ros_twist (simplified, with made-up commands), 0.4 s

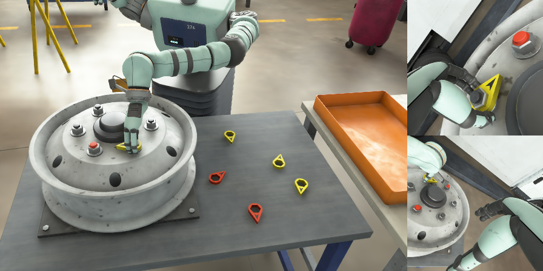R 455 -106 469, 0 0 -100, 100 0 0, 81, tips 13 -10 103, 18 89 104, 3 90 105. L 730 101 192, 0 0 -100, -95 -33 0, 40, tips 14 -13 105, 20 -66 106, 3 -65 106. Base. Camera 1318 484 783, -74 -24 -63, -34 94 4

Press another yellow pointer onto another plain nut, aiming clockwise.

right_twist: {linear: {x: 0.000, y: 0.000, z: 0.000}, angular: {x: 0.00, y: 0.00, z: 0.00}}
right_gripper: {position: 0.081}
right_thumb: {thumb_x: 0.000, thumb_y: 0.000, thumb_z: 0.000}
right_index: {index_x: 0.000, index_y: 0.000, index_z: 0.000}
right_middle: {middle_x: 0.000, middle_y: 0.000, middle_z: 0.000}
left_twist: {linear: {x: -0.004, y: 0.010, z: 0.053}, angular: {x: -0.01, y: 0.02, z: 0.02}}
left_gripper: {position: 0.055}
left_thumb: {thumb_x: -0.003, thumb_y: 0.010, thumb_z: 0.000}
left_index: {index_x: -0.003, index_y: -0.008, index_z: 0.000}
left_middle: {middle_x: 0.000, middle_y: -0.010, middle_z: 0.000}
cmd_vel: {linear: {x: 0.000, y: 0.000}, angular: {z: 0.000}}
